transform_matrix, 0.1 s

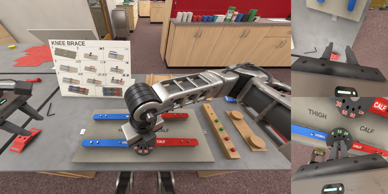R 245 7 69, 0 0 -100, 49 -87 0, 9. L 260 350 152, 0 0 -100, -100 -1 0, 40. Base. Head 0 47. Camera 119 0 427, 68 0 -73, 0 -100 0
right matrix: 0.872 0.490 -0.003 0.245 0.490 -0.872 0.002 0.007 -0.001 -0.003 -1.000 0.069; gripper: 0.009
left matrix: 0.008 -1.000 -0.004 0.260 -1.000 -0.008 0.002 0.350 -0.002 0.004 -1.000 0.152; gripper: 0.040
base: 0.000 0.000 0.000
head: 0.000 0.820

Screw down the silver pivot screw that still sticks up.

right matrix: 1.000 0.023 -0.001 0.246 0.023 -1.000 0.003 0.007 -0.001 -0.003 -1.000 0.068; gripper: 0.000
left matrix: 0.008 -1.000 -0.005 0.260 -1.000 -0.008 0.002 0.349 -0.002 0.005 -1.000 0.151
